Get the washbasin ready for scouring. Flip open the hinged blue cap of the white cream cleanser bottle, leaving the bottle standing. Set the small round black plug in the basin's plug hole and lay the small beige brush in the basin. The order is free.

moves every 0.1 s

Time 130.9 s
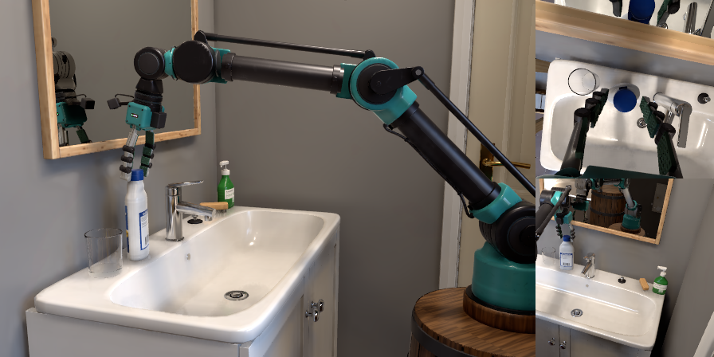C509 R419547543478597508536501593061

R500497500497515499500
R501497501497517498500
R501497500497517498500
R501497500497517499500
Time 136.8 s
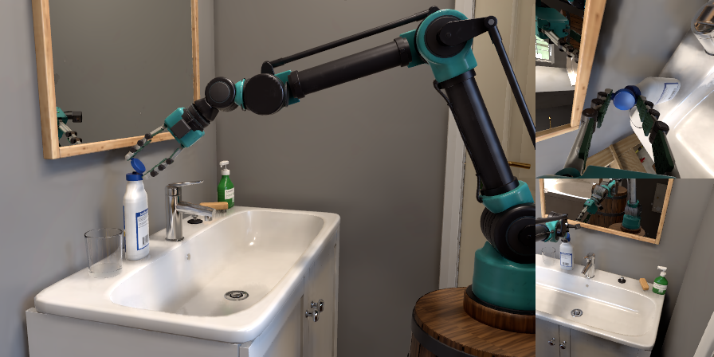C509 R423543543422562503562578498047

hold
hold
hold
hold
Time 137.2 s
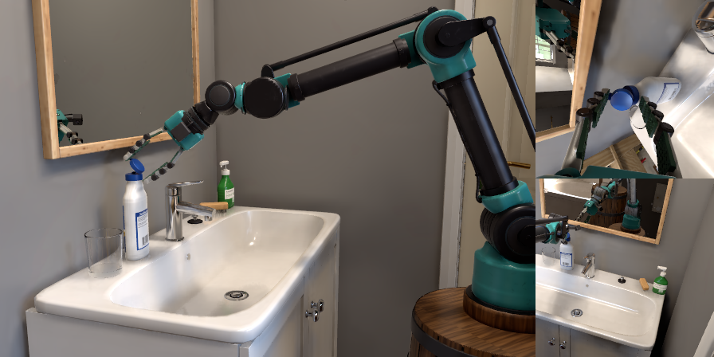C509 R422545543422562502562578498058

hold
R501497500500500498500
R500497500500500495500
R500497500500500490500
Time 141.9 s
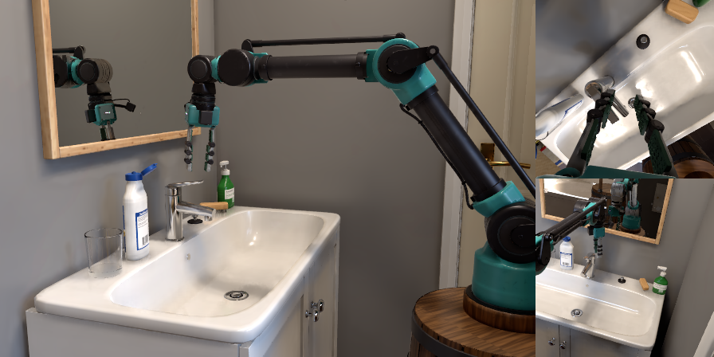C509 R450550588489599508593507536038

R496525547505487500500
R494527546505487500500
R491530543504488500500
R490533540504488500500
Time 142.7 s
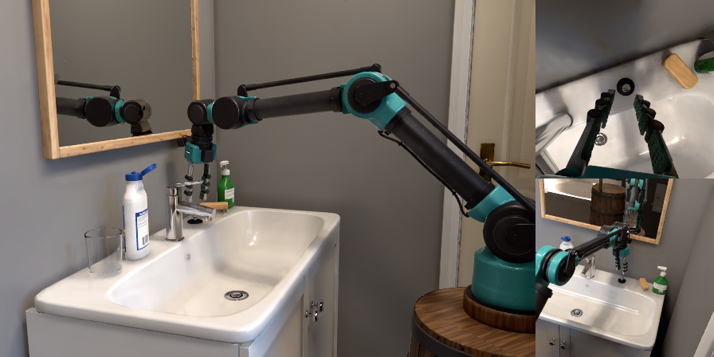C509 R443579624487598515575500566038

R498513506501499500500
R500506502
R501501500
R501499500
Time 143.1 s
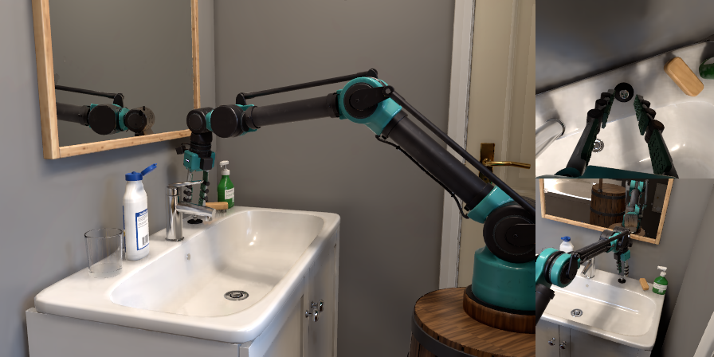C509 R442584625487598515575500567038

hold
hold
R501500499
R501503499500500501500
R501507500
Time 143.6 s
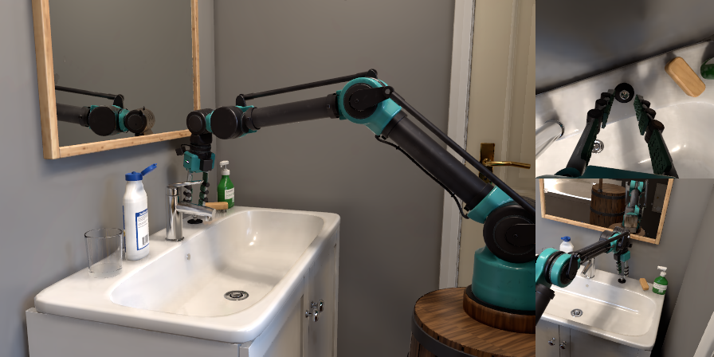C509 R442585625486598515575500567038

R502510500
R501512499
R501511499
R501508500
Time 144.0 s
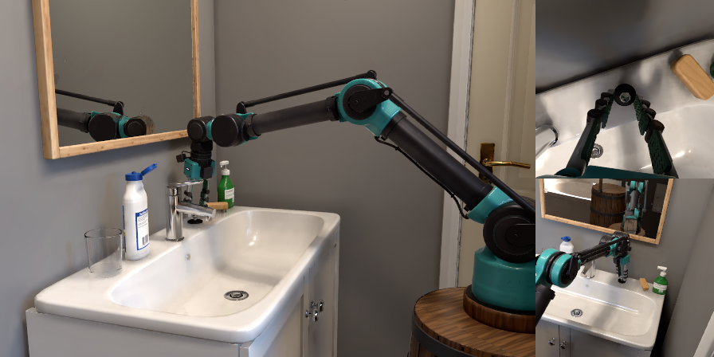C509 R442591625486598515575500567038

R501504500
hold
hold
R501498500500500500474
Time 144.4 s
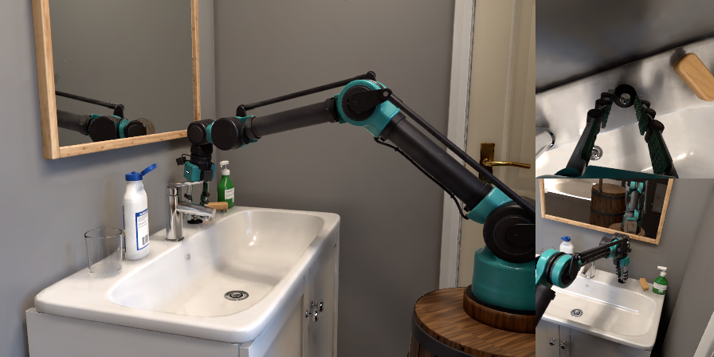C509 R442592625486598515575500567038

hold
hold
hold
hold
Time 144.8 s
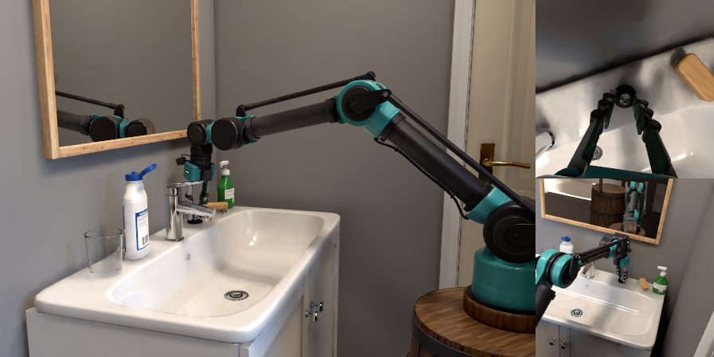C509 R442592626486598515575500567026

hold
hold
hold
R502498499500500500492
R502495499
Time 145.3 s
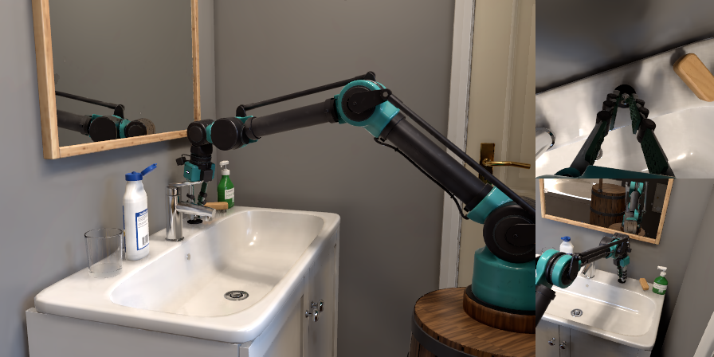C509 R442592626486598515575500567019

R501492499
R501487500
R501484500
R502485500
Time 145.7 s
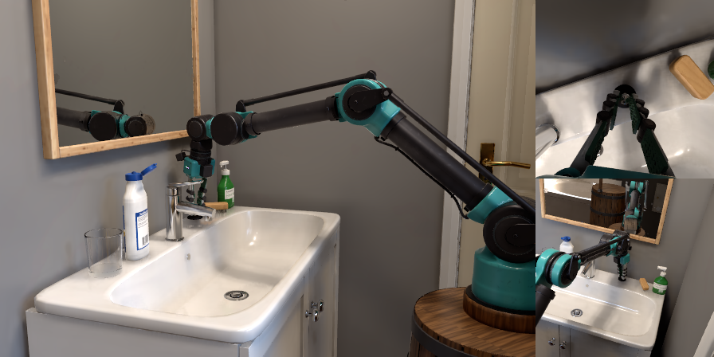C509 R442588626486598515575500567019

R502489500
hold
R501497499
hold
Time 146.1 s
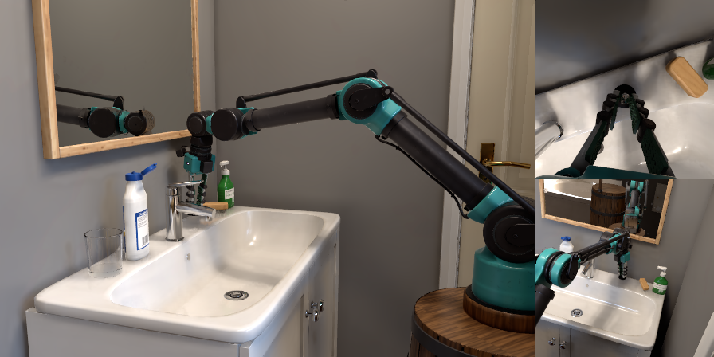C509 R442586626486598515575500567019

hold
R507497495
R514495489500499501500
R523495478500497501500
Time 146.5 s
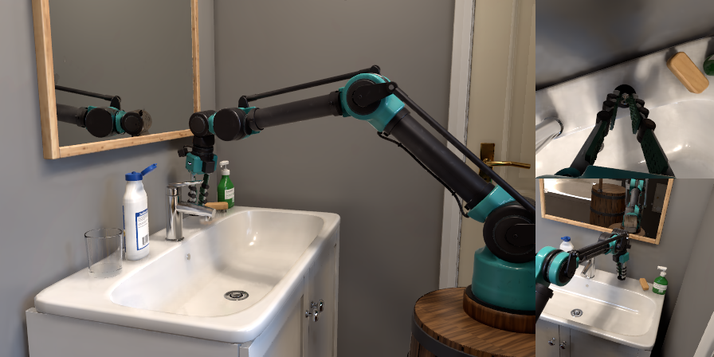C509 R444585623485598515574501567019

R530498468500494500500
R533502461500491499500
R533505459500489499500
R531509457500488499500
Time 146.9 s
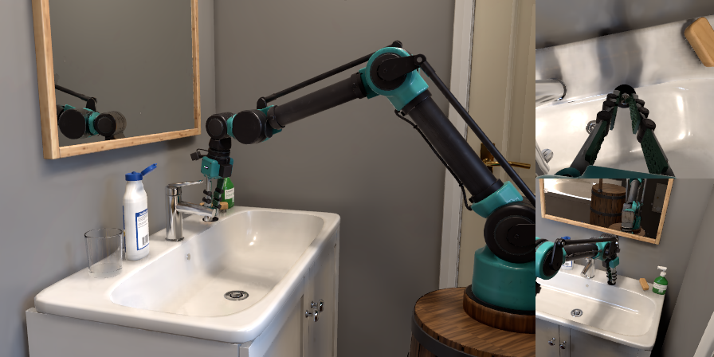C509 R457587607483598514565500576019

R530512456500487499500
R528515456499487499500
R526517456499487499500
R523521457499487500500
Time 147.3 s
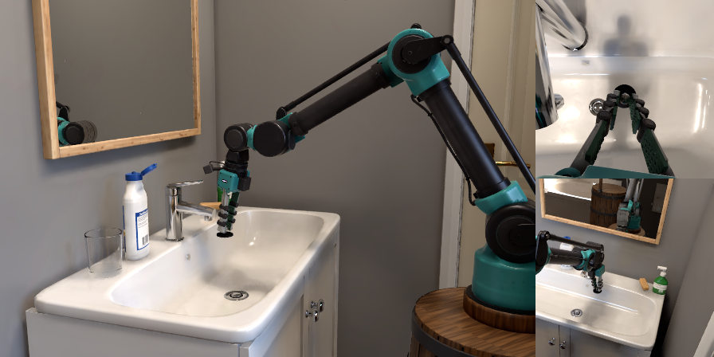C509 R468593591481598511552500585019

R520524457500488500500
R517529460500489499500
R513534464499490499500
R508539472499493499500
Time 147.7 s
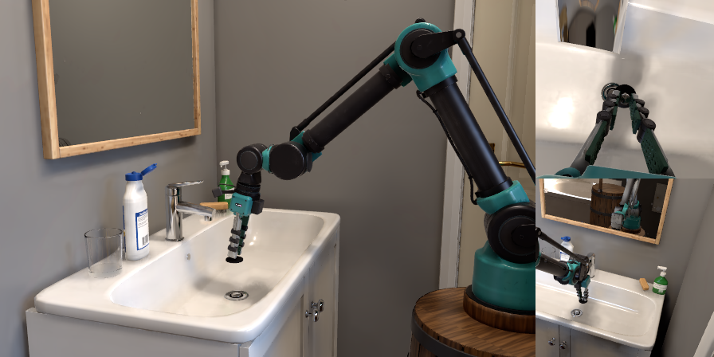C509 R476608571479598508534500594019

R504539480499496499500
R502531488
R501520494
R501509498500500500500
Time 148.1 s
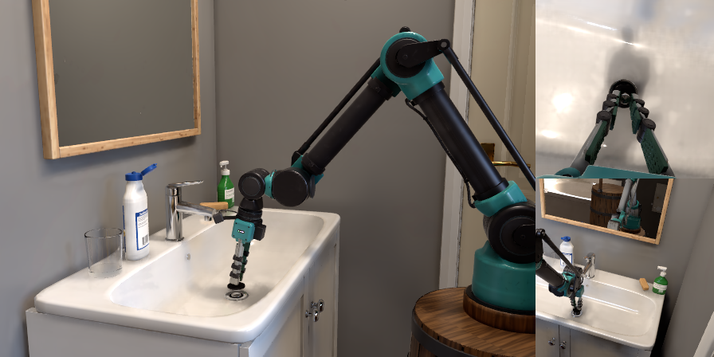C509 R477622565480598507531500595019

hold
hold
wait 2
R501499500
R501502500
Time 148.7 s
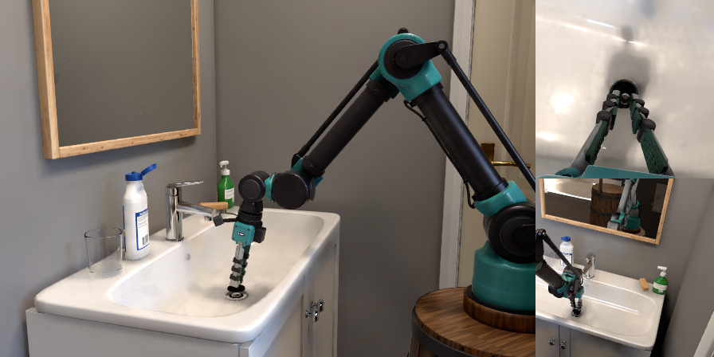C509 R477623565480598507531500595019

R501504500
R501506500
R502506500
R501505500
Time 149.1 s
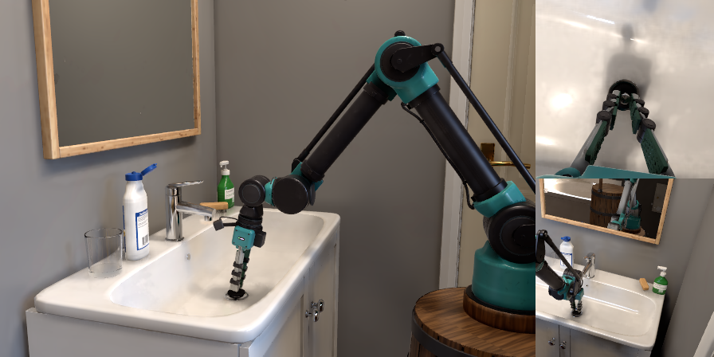C509 R477626565480598507531500595019

R501503500
R501501500
R501500499
hold
hold
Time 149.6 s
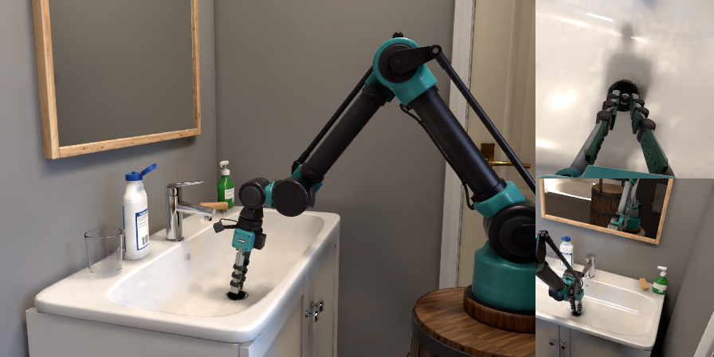C509 R477627565480598507531500595019

R501498500
hold
hold
hold
R501499500500500500516
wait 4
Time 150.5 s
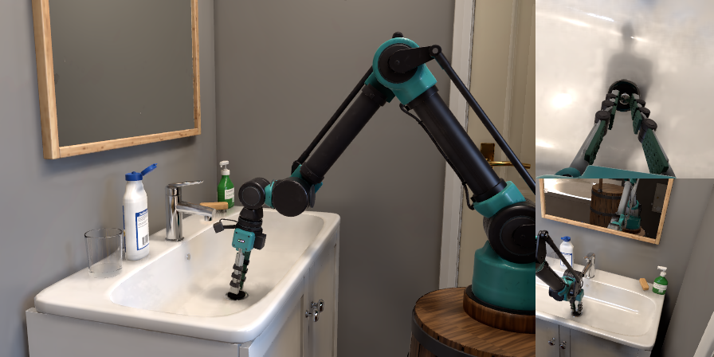C509 R477627565480598507531500595027

hold
hold
hold
R501496501500500500516
R503490503500499500500
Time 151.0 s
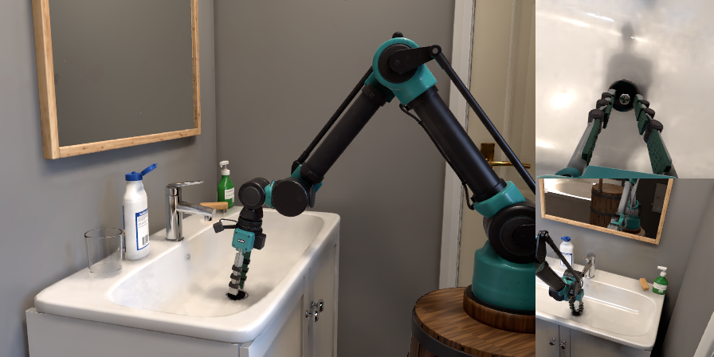C509 R477627565480598507531500595035

R505482508501498500500
R506472517501497499500
R506466526502496499500
R505465534503495499500
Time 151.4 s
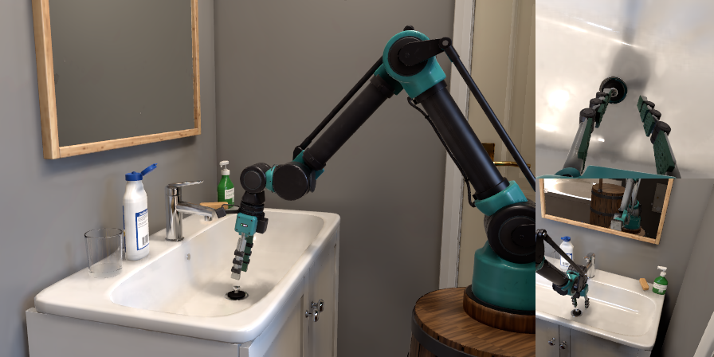C509 R479616573481598507527498596051

R502467538503494499500
R499469541503494498500
R495471543503494498500
R492474544504493499500
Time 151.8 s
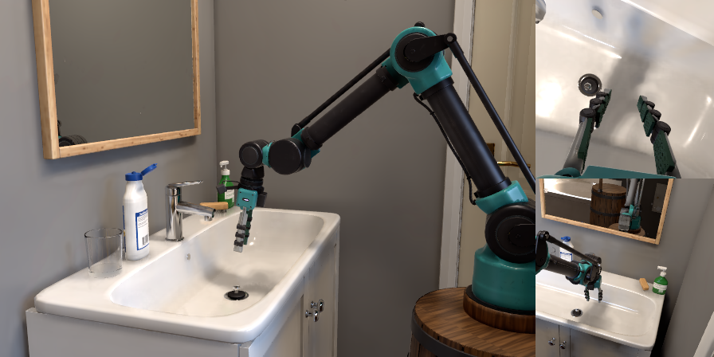C509 R479603590483598509518494598051

R490476545504494499500
R488477545504494499500
R486478544503494499500
R484480544503494499500
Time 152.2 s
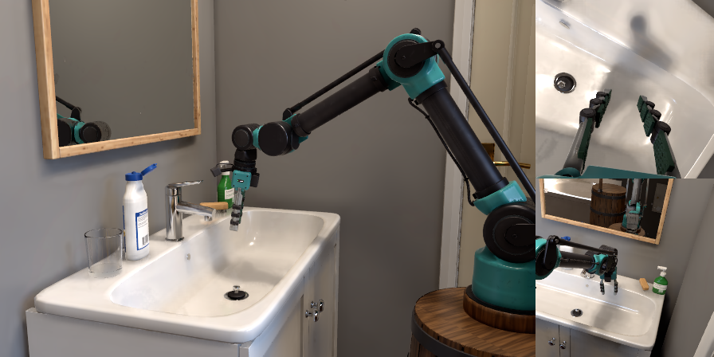C509 R473593610484598512508489599051

R483481544504494499500
R482483544504494499500
R480484544504494499500
R479485544504494499500
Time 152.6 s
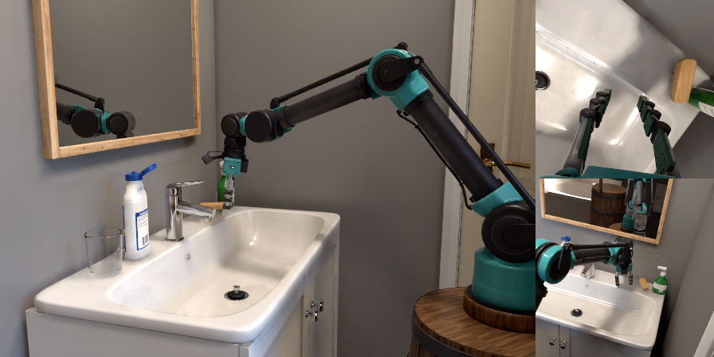C509 R465586629486598515498485599051

R477487543504494499500
R476490544504494499500
R476493541503495499500
R479496535503496500500
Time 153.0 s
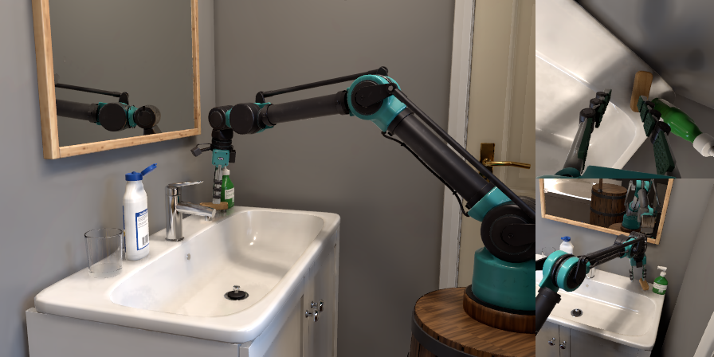C509 R455582648488598517489482598051

R483499527502497500500
R489501516
R494501508
hold
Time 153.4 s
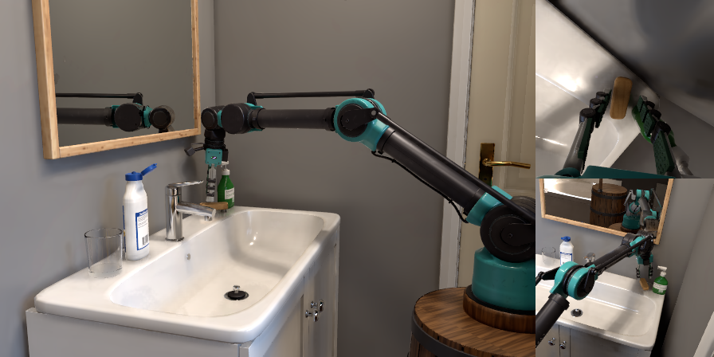C509 R449583656488598518486480597051

R501498500501500501500
hold
hold
hold
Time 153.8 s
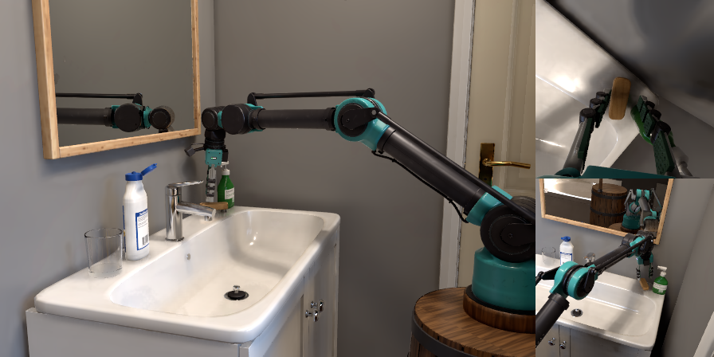C509 R449583657487597519486480597051

R501500499
R501503499500499500500
R501507499
R501511499501499500500
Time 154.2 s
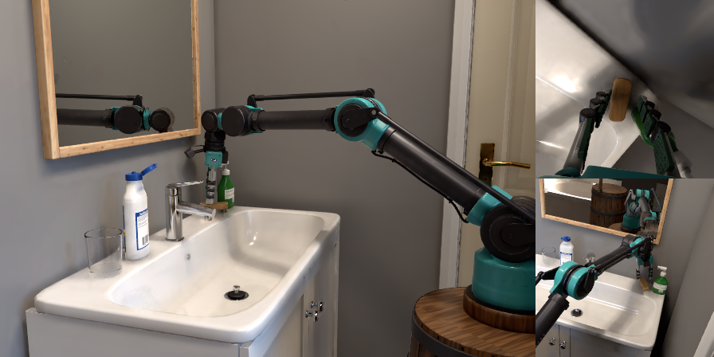C509 R449585656487597519486480597051

R501512499
R501511499500499500500
R502508499
R502504499
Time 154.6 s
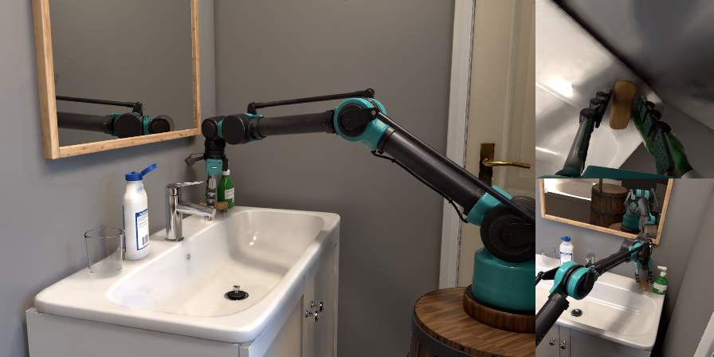C509 R449590656487597519484479596051

R501501499
hold
hold
R502497500500499500476
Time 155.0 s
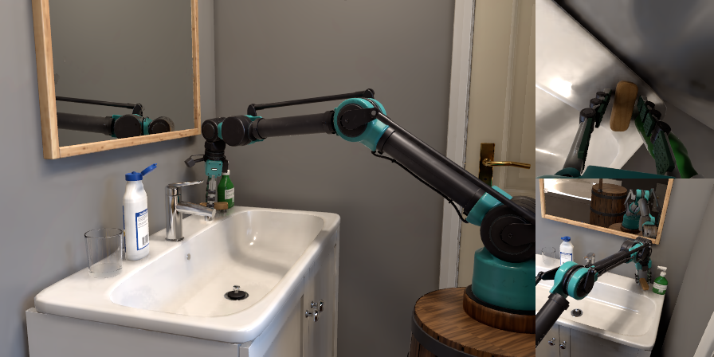C509 R449592656487597519484479597051

hold
hold
R501498499
hold
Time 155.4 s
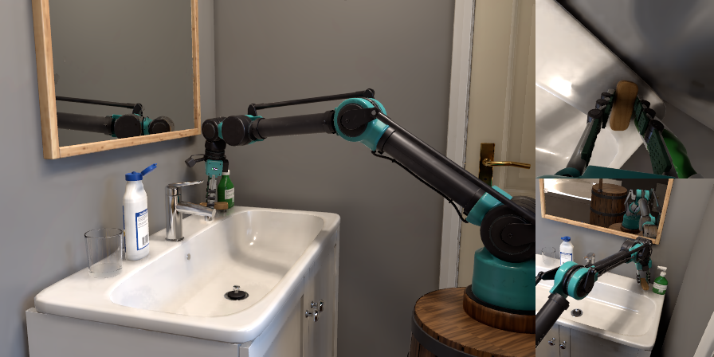C509 R449592656487597519483479596037

hold
hold
R501495499
R501492500
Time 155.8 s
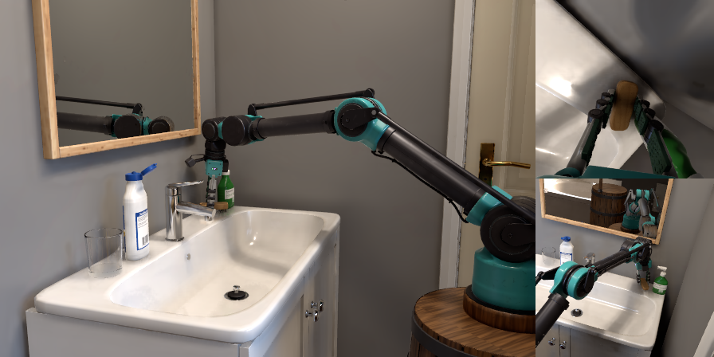C509 R449591656487597519483479596036

R501487500
R501484500
R501485499
R501490499
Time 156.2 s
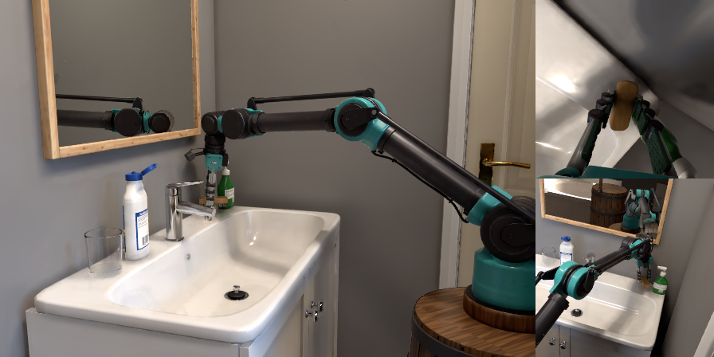C509 R449586656487597519483479596036

R501494499
hold
hold
R507495496
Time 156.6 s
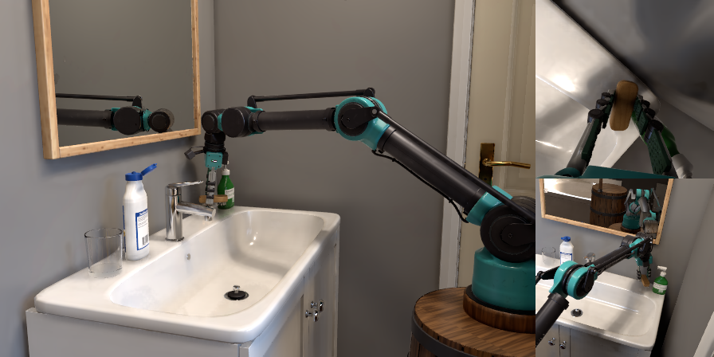C509 R449585656487597519483479596036

R515492490
R524491479
R530493470
R533498464500501500500
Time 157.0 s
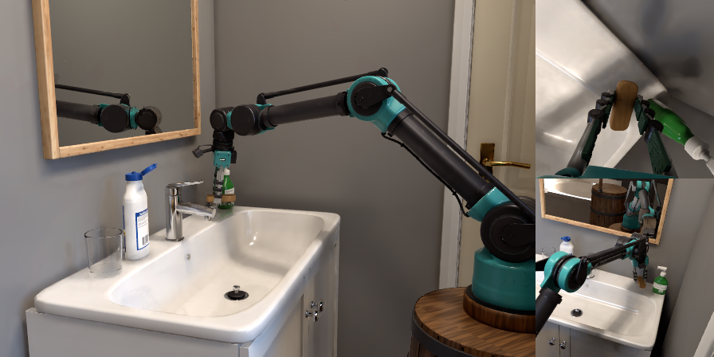C509 R456583649486597519484479596036

R533504461
R532509458
R529513458
R526518458499501499500
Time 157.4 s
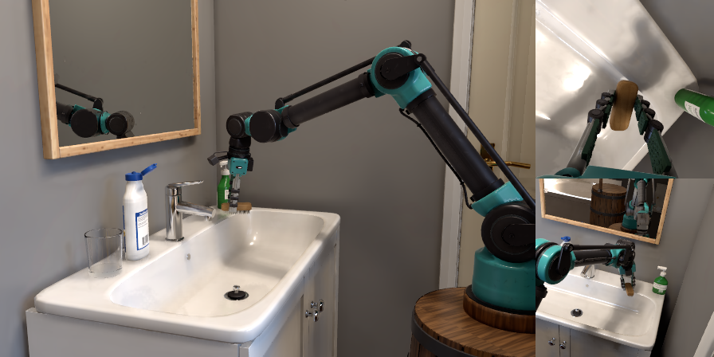C509 R471588630486597520485478596036

R523522459
R520525459499501500500
R518528460
R516532462
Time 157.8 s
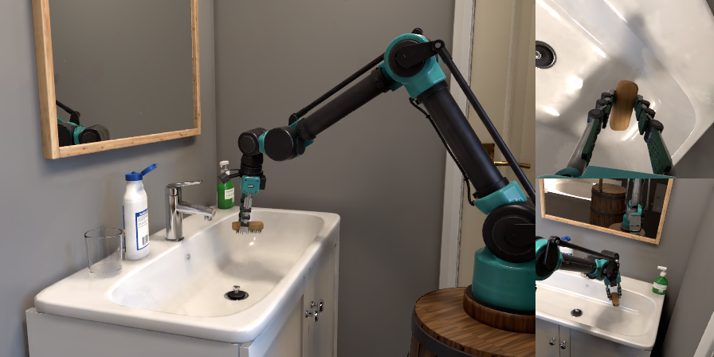C509 R480599612485597520486478597036

R513535465499501499500
R510537468
R507538472
R504534480
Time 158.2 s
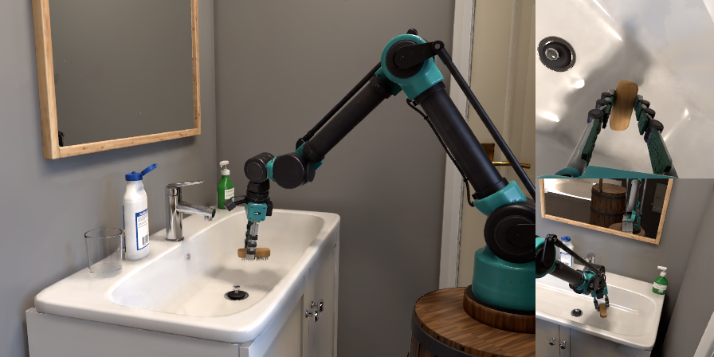C509 R484616598486597520487478597036

R503528488
R502519494
R501510497
R500505499
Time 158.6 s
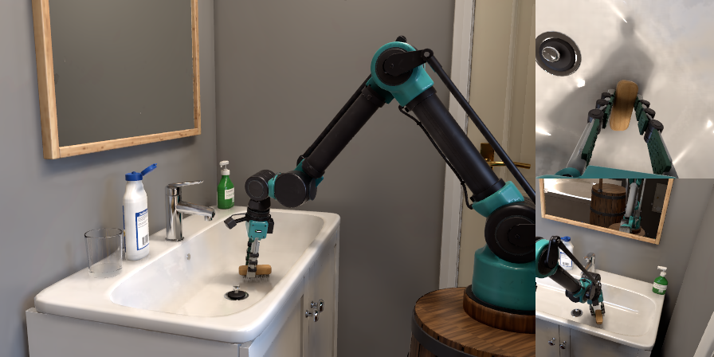C509 R485626595487597519487479597036

R501502500
hold
R501501500
hold
hold
R501498500
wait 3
R501499500500500500514
hold
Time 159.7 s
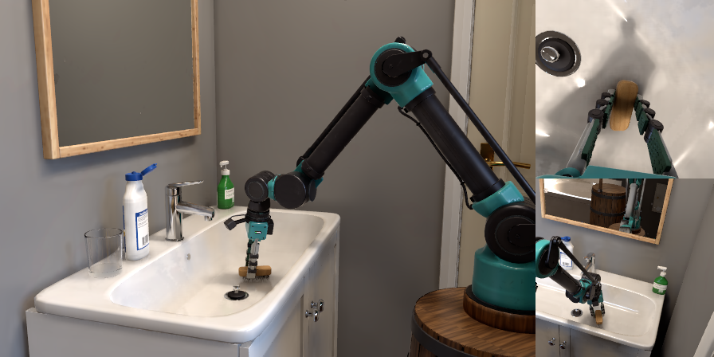C509 R485626595487597519487479597036

hold
hold
hold
hold
